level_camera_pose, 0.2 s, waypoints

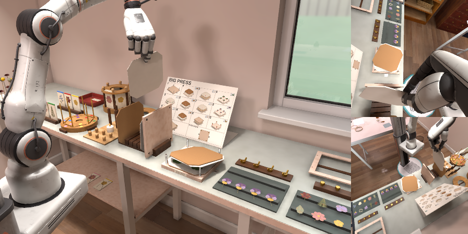R -133 222 1158, -10 94 32, 42 33 -84, 0, tips 19 55 177, 25 72 176, 9 64 89, -14 61 80, -31 59 73. Base. Camera 664, -1 39 92, 100 2 0
R467556539490594532542533416000t500500500i500500500m500500500r500500500l500500500 B500500500

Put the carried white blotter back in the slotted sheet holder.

R460560547487597519551523417000t502512496i501491496l501500500
